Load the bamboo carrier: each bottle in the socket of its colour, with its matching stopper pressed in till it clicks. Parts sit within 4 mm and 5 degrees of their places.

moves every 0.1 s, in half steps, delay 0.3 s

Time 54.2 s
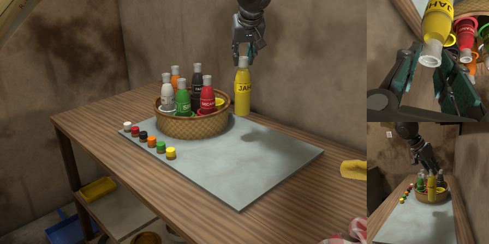C527 R540567493498582557400500497030e482466367

R450494593
R448496585
R451498569e462516557
R459498551
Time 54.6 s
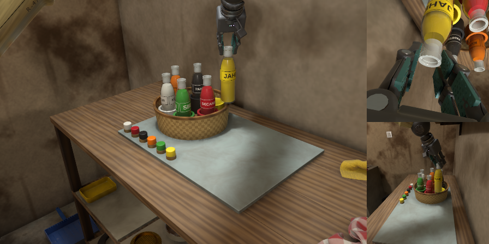C527 R530565516498582557400500497030e475470385

R477500526
hold
R501496497
hold
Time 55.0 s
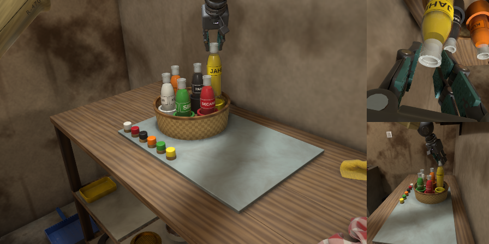C527 R520565530498582557400500497030e467474397

R497498499
R499512498
R501530497
R501544497
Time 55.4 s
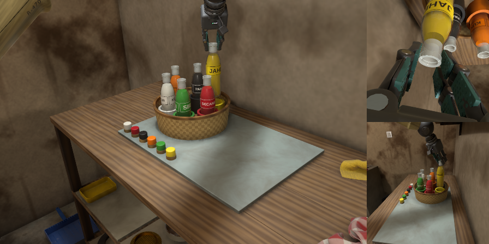C527 R520565530498582557400500497030e467475398

R499552498
R499558498
R499560498
R499552498
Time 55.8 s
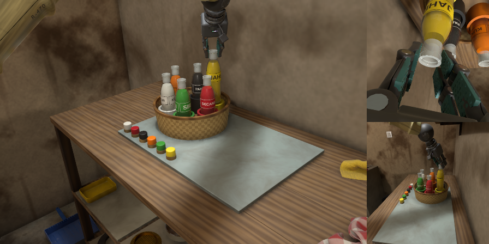C527 R521573530499582558400500497030e469477399

R499538498
R499518498
R499508498
hold
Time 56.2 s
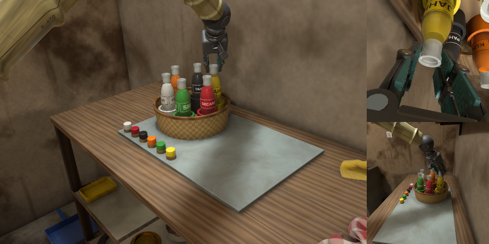C527 R521586530499582558400500497030e472483401

hold
R498502501500500500524
hold
hold
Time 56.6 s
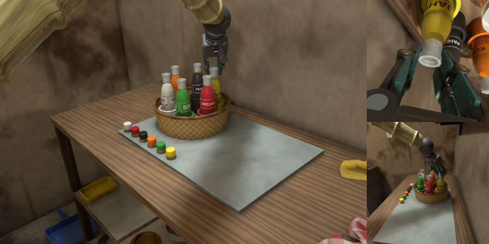C527 R521588530498582558400500497030e473484401

R500500500
hold
hold
hold
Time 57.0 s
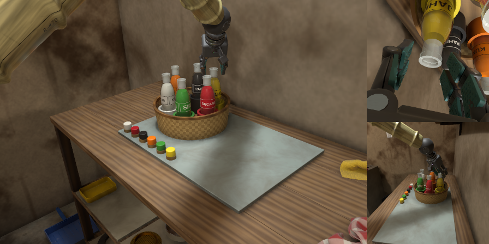C527 R521588530498582558400500497054e473484401

hold
R500472500
R496444500
R476438502499494498500
R454452502497488499500
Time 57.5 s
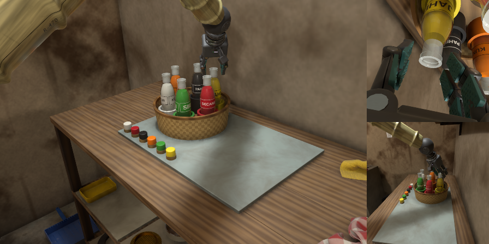C527 R521588530498582558400500497054e473484401

R432470505497484499500
R417484506497480499494e472474499
R401494506497478499500
R392504506497478499500
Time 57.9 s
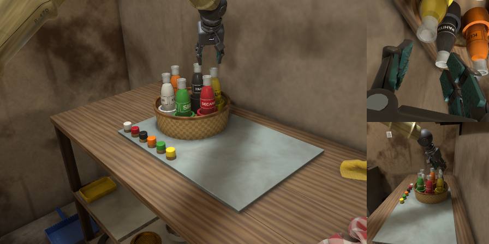C527 R516577530496582557400500493054e470478399

R391514504497478499500
R391522500497478499500
R392528497497478499500
R393536496496480502500
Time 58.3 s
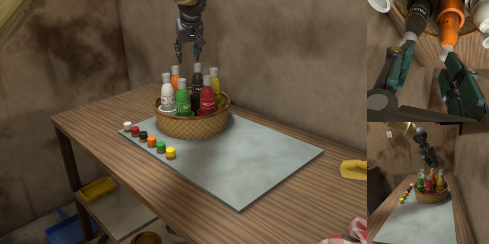C527 R495575531489583555402501478048e464473399

R398548491496480502500
R407556487497478499500
R417566476497478499500
R425576470497480499500
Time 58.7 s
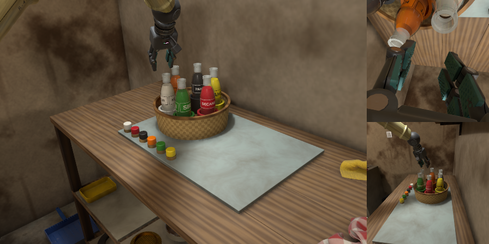C527 R472581531481584550407501463048e459471400

R438584465498480501500
R449588464498478501500e525538516
R457588462497478499500e525540516
R461584462497478499500e528542514
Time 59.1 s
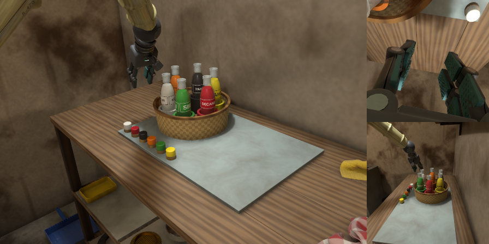C527 R453595526474585545414501449048e460474403

R470572466497480499500e529542512
R481556474497482499500e524536510
R490532485497488499500e513522507
Re504508503
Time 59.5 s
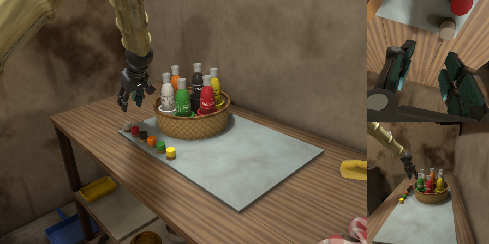C527 R443614518468586539424501435048e465483407

R499498498
hold
R500500500
R496510505
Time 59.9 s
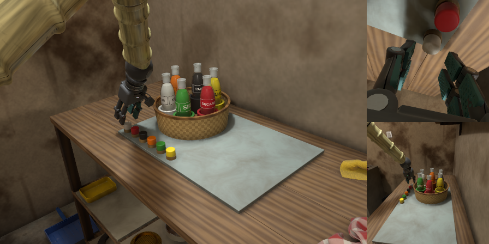C527 R440622514465587535430500429048e469488408

R490520507
R490526510
R491526509
R494520506
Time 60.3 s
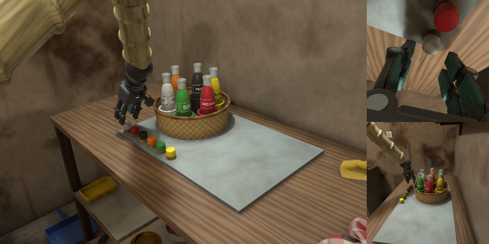C527 R440623514465587535430500429048e469488408

R496508502
hold
R500500500500500500460
R500500500500500500460
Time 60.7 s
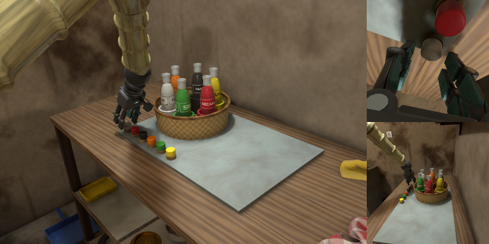C527 R438628516465587535430500429048e468492412

R500500500500500500460
R500500500500500500468
R500500500
hold
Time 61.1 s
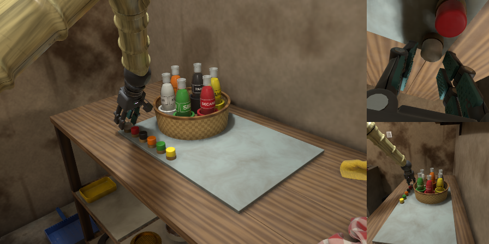C527 R438629516465587535430500429032e468493412

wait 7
R500478500
R500450500
R499420498e482446475
R502404499e478436468
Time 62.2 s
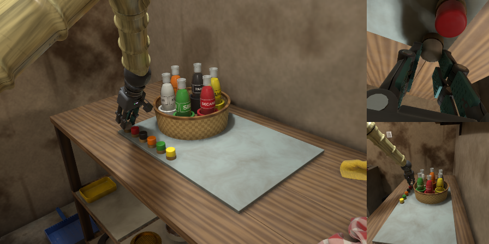C527 R438629516465587535430500429028e468493412

R514400501e483440464
R530402504e492452464
R547410507e502464465
R557414508e507472467
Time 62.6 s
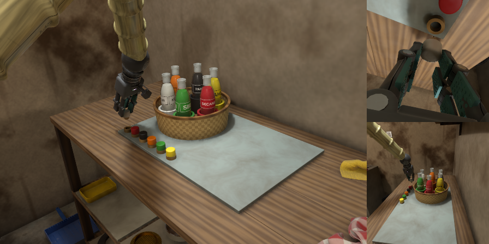C527 R438613516465587535430500429028e465482407

R563422507e512480471
R568428509e514486475
R571436510e516494480
R571446510e517502484
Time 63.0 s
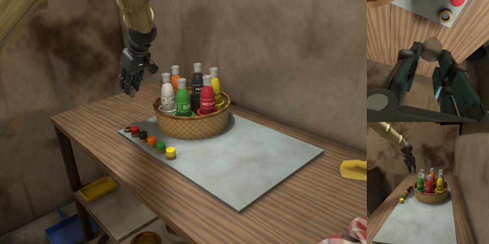C527 R447593517465587535430500429028e465473399

R571458510e518508491
R568470509e520514494
R558486507e520518499
R548496506e517518502
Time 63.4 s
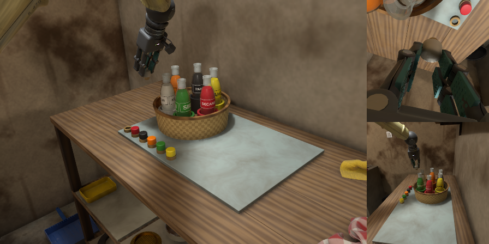C527 R463579519465587535430500429028e468472394

R527500504e510510501
R508500502e503504501
Re498500501
hold
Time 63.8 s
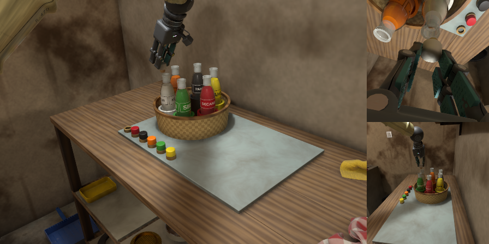C527 R476575521464587534430500429028e472475393

hold
R499506498
R499512498
R500520500
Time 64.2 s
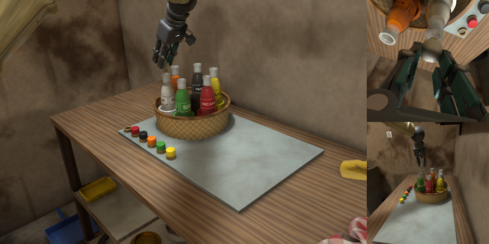C527 R477575521465587535430500429028e472476394

R500526500
R500528500
R500526500
R498532501
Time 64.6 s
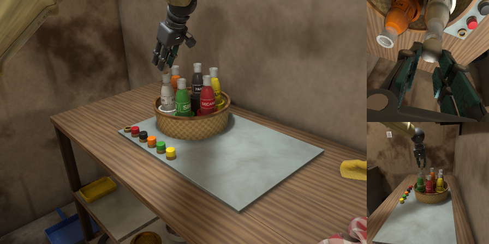C527 R477578521465587535430500429028e473477394

R498538501
R498538501
R498536501
R499522503
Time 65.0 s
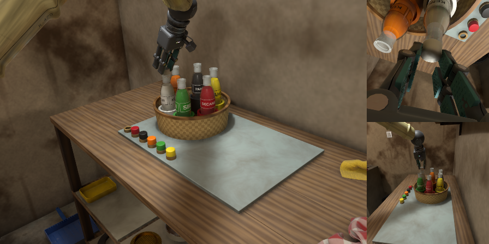C527 R477580521465587535430501429028e474478395

R498508501
R496498502
R498492501
R498490501
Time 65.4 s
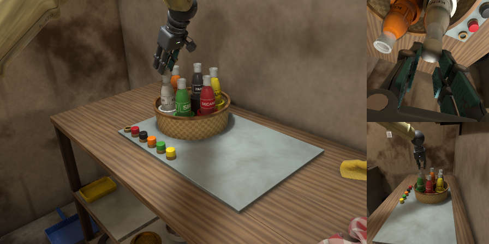C527 R477580521465587535430500429028e474478395

R500492500501500502500
hold
hold
hold
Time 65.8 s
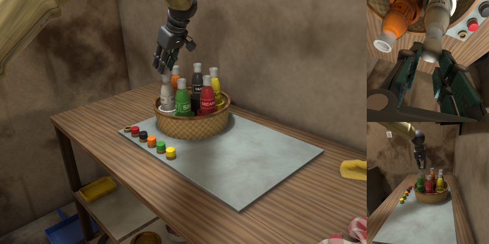C527 R477580521465587535430500429028e474478394

R497502499
R497508499500500500520
R500506500
hold
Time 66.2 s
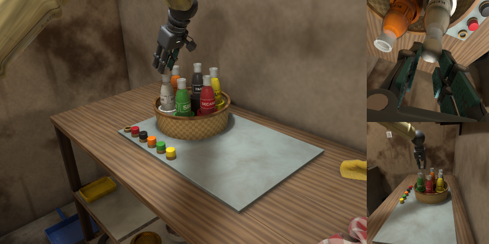C527 R477580521464587535430500429028e474478394

hold
hold
hold
R500472500
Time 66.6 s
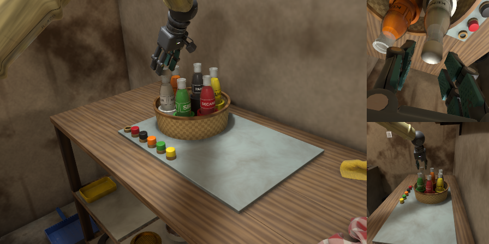C527 R477581521464587535430500429048e474478394

R496448500
R476446502500502500500
R454468502500506500500e463464499
R437498502499506498500
R430522497499506498500
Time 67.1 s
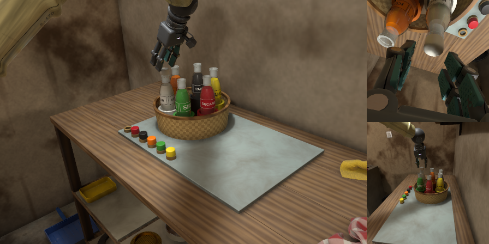C527 R477575521464586535430500429048e473476393

R432548487500506500500
R439570476501506502500
R452590469500506500500
R464596467500506500500
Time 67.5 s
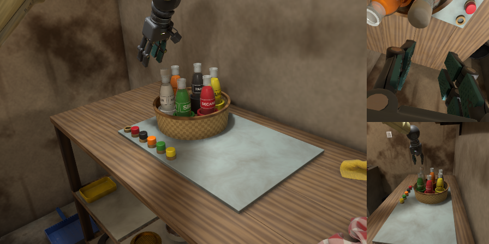C527 R464573521466587536427500432048e465469394

R469600464500506500500
R477602462500506500500
R483602464500506500500
R486600466500508500500
